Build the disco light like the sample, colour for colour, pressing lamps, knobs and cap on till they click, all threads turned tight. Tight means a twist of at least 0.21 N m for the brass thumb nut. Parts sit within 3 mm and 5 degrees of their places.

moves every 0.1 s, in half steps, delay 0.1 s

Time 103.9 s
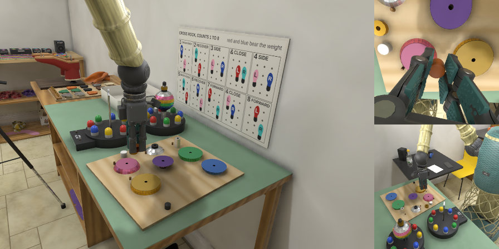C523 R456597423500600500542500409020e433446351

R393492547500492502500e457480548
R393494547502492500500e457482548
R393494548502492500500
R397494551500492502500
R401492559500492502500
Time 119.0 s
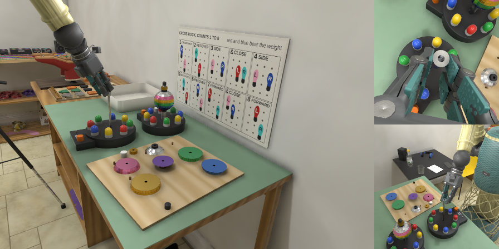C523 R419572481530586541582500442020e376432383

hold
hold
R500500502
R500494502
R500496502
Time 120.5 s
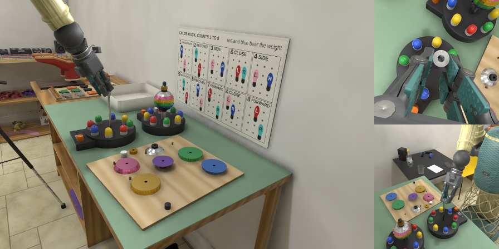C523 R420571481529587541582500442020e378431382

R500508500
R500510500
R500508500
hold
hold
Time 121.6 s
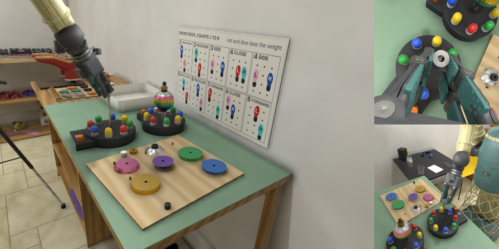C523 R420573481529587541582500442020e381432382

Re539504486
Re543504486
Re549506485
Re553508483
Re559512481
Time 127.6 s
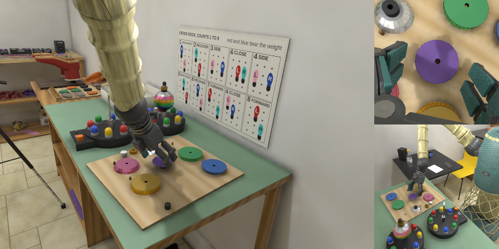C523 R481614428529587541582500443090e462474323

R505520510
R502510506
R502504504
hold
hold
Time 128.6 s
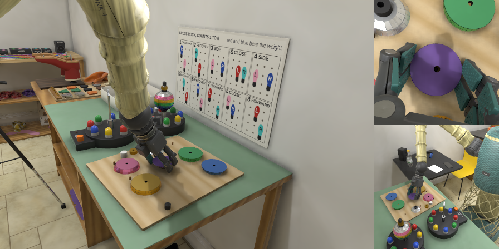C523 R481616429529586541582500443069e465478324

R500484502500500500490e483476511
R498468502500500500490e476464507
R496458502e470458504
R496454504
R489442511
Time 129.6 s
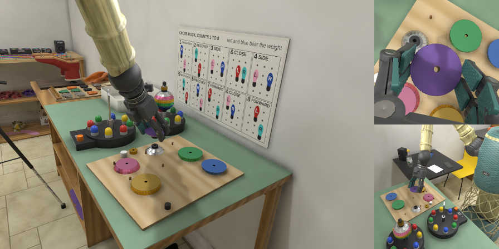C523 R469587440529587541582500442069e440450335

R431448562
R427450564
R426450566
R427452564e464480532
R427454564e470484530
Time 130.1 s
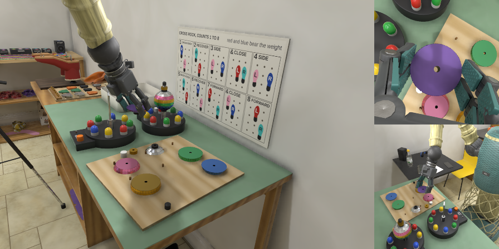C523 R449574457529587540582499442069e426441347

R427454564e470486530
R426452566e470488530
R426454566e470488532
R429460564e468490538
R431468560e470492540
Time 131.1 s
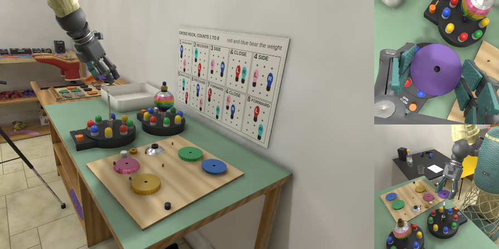C523 R421559483529587541582499442069e412436364

R498500500
hold
hold
R500512500
R500522502
R500524502
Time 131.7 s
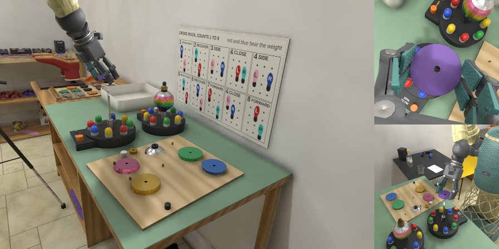C523 R421561483529587541582500442069e411437366

R500520502e501504514
R500514500e503504510
R500512500e500502508
R498512500e496500508
R498510502e495500510
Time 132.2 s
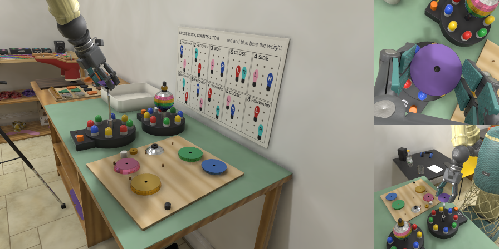C523 R421566483529587541582500443069e410437369

R500508500e500502506
Re502502504
hold
hold
R500494500
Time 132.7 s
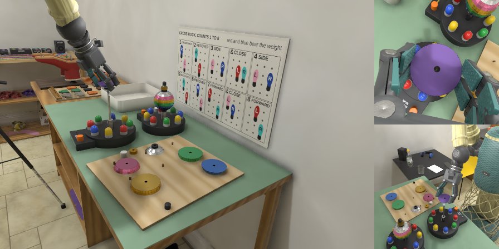C523 R421566483529586541582500443069e409437370

R500482500
R502476500
R500480500
R498482500
R498484498502500500500
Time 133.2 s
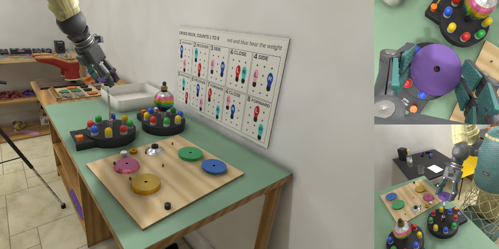C523 R421561483529587541582500442069e411437366

R500488498
R500492498
R500496500
hold
hold
R500512502
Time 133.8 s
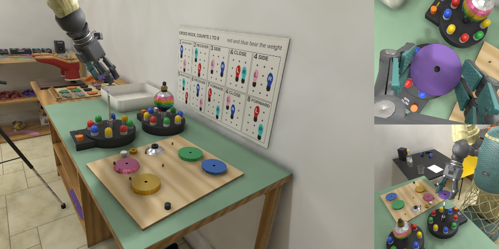C523 R421559483529586542582500443069e411436364

R500522504
R500526504e497504520
R500520502
R500514500
R500510500
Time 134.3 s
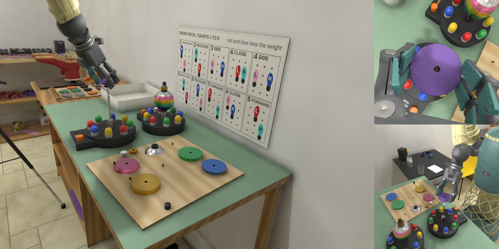C523 R422565484529586542582500443069e410437369

R498510500
R500510500
R500508500
hold
hold
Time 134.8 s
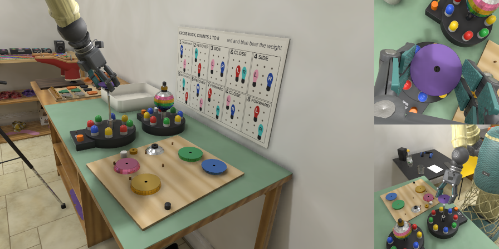C523 R421567484529586542582500443069e409437371

hold
hold
R500516500
R500532500
R498534500
R498524500e493504522
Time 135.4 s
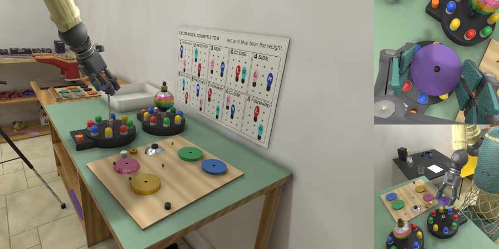C523 R421573484529586542582500443069e406437375

R498512498e501504510
R500504498e502502502
Re500502500
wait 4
R500498500
hold
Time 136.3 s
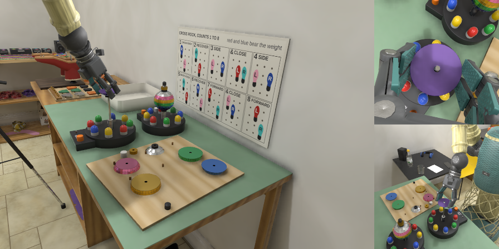C523 R421574484529586542582500443069e406437376

hold
hold
R498528500
R498558500
R498574500e450512573
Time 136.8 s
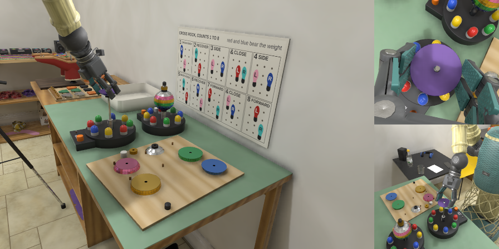C523 R422577484528586542582501443069e401438382

R498570498e460518570
R500570498
R500566498
R500548498
R500526498
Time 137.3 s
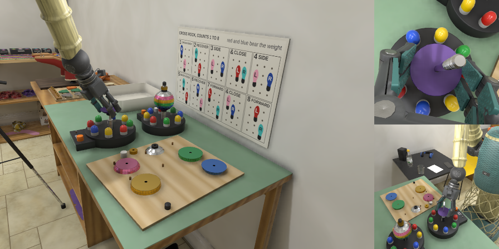C523 R422596484529586542582500443069e403445396

R498508498
hold
R500500498498500500500
hold
hold
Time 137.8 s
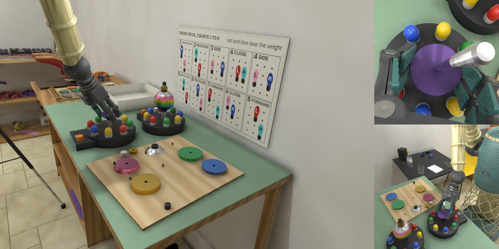C523 R422598484529586541582500443069e404446397

R498498498500500500519
hold
hold
hold
R500496498
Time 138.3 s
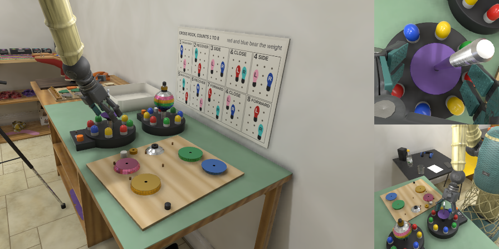C523 R421598484529586541582500443088e404446396

R493476490
R485452475e442460467
R486428461e451450433
R495420450500498500500e491452403
R523434441500496500500e521466397
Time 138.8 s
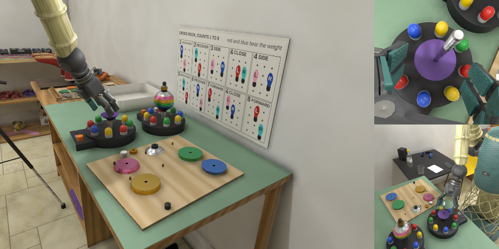C523 R419584476529586542582500443088e396436383

R553458441500496500500
R575486448500496502500
R588506455498496500505
R598520457498496500500e570518462
R600524459500496500508e572524464
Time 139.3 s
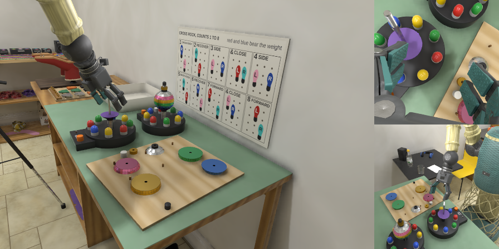C523 R439581462527586543585500447094e411436365

R600526459500496500500e566524467
R600526459500498498503
R598524461500498498500e551524475
R598526459498496500503e553526473
R600524459498496500500e571538454
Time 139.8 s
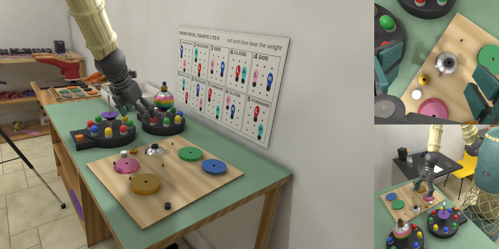C523 R463587452525586544586501450102e427443356

R602524459500496498500e592552427
R600526459e597566411
R600524459500496498500e593574405
R598524461e585582404
R600524461500496500503e575584410
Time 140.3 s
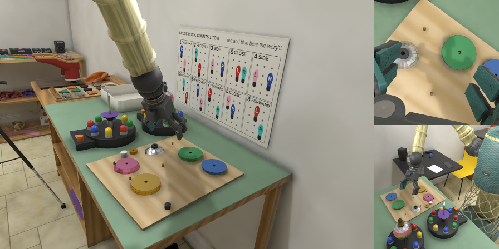C523 R492595440523587544588500453103e453462331

R600526459500496500500e565586415
R598526459500496498500e556586423
R594532461500496498500e549584436
R586538464e543578452
R565534475500498498500
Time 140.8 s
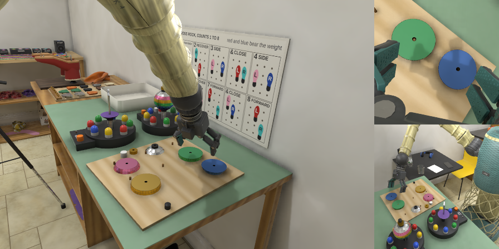C523 R515602430521587545590500457106e468486311

R541524484
R518510493
hold
R498498500500500500500
hold
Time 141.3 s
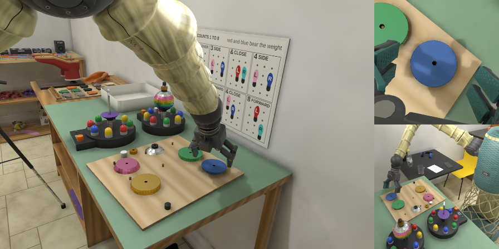C523 R523607426521587545591500458106e470491308

hold
R498500502
hold
R498500504
R498500504
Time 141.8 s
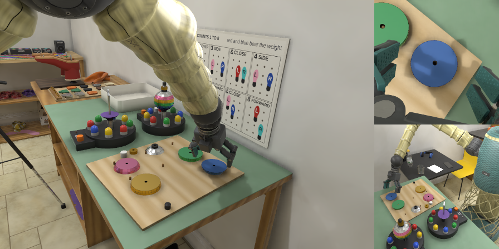C523 R523607427521587545591500458106e470491309

hold
hold
R498498500
hold
R502510506
R505530518
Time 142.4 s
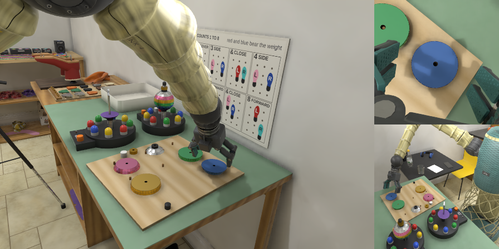C523 R523608427521587545591500458106e471491310

R509542524
R511538525
R507526516
R501516510
R500508504
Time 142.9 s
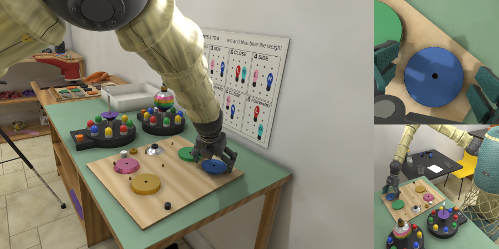C523 R525617432521587545591500458106e474494319

R500502502
hold
R500498500500500500460
R500498500500500500460
R498498500500500500460e500504496
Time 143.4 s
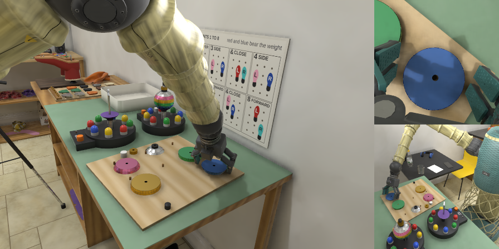C523 R526617432521587545591500458086e474494319

R498500502500500500460e500502498
R498496502500500500490e500500498
R496484504500500500490e496492498
R490468505500500500490e490484493
R475450513e482468497
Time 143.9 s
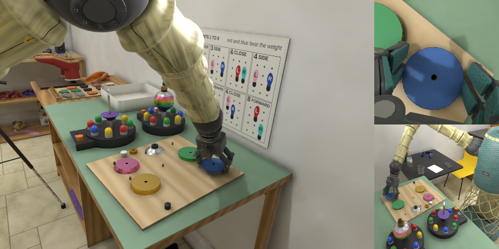C523 R525614433521587545591501458086e473493318

R461436522e476454505
R444434533498502500500e469438520
R432438540498504500500e462430534
R421446546500504500500e455426548
R415452548500504500500e453428554
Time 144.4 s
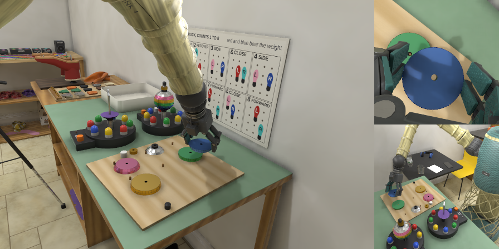C523 R510598442522587545589500455086e464476325

R415454548500504500500
R413456550500504500500
R413456550e441436561
R413456550500504500500e443446553
R415456548500504502500e441450551
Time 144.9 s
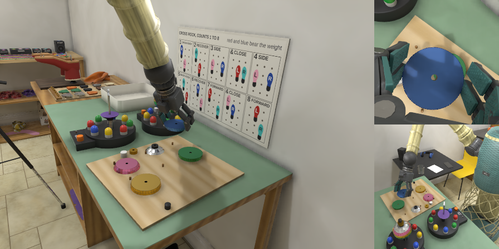C523 R485585456525586544587500451086e448458342

R415458548500504502500e437450551
R413458550e437454547
R413458550500504500500e438460545
R415458548500504500500
R415458548500504500500
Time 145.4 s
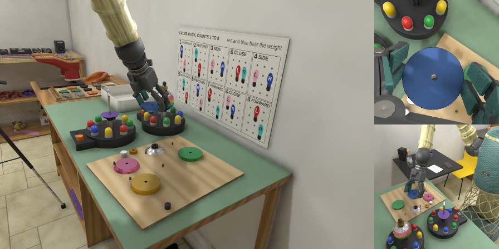C523 R462574469526587543585500448086e430445356

R415456548
R415456550500504502500e449476527
R415458550500504502500e453480526
R415458548500504500500e451480525
R415464548
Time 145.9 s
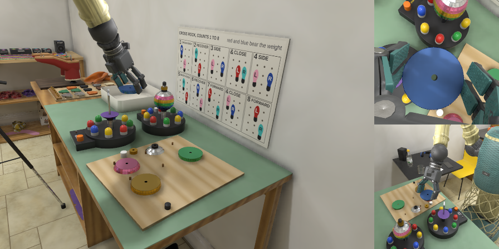C523 R442564481528587541583499445086e414438365

R417470548500502500500
R430478540500504502500
R444486531
R465494520
R481498511502500500500e489500509
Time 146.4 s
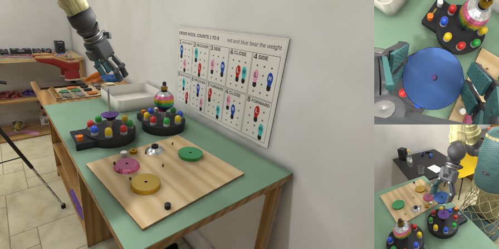C523 R425559491529587541582500443086e403435373

R494500504
hold
hold
hold
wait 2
R500498498
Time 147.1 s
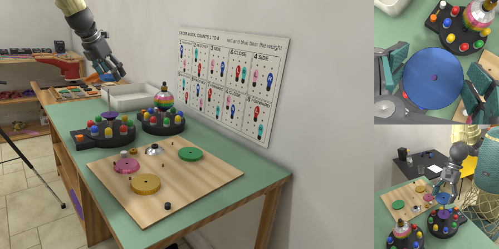C523 R425559491529587541582500443086e402435373

R502498498
hold
hold
hold
R495516486
R491530476
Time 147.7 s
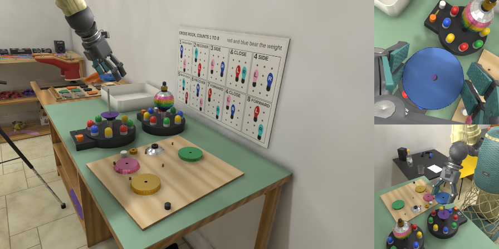C523 R425559491529587541582500443086e402435373

R489532473
R491526480
R495520488
R498514496
R500512500
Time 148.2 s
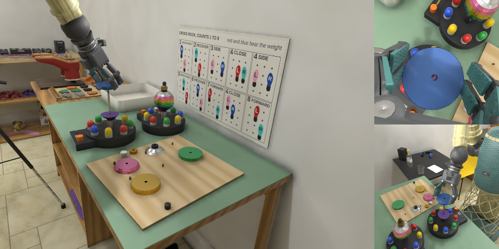C523 R423567485529586541582500443086e395433376

R500512500
hold
hold
R498496500
R500482500e523500481
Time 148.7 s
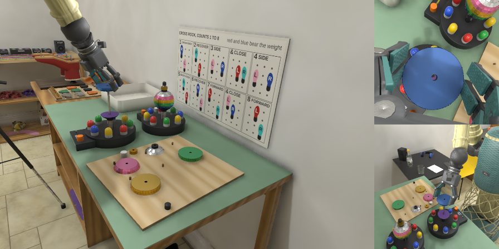C523 R423567485529587541582500443086e395433376

R502474506
R505476512
R507476520
R507476522502500500500
R503480516
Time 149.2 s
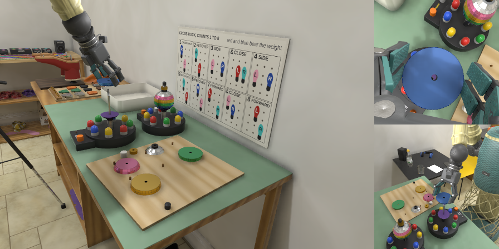C523 R424561489529587541582500443086e401434373

R502488508
R500494504
hold
hold
hold
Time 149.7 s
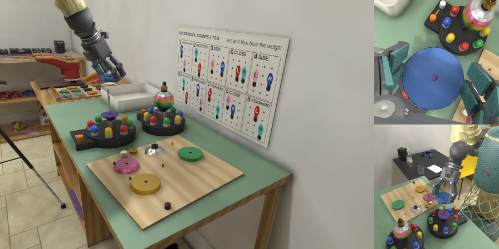C523 R425559490529586542582501443086e401434372

R497514490
R491528480
R489532475
R493526480e482498509
R497520490e492502508
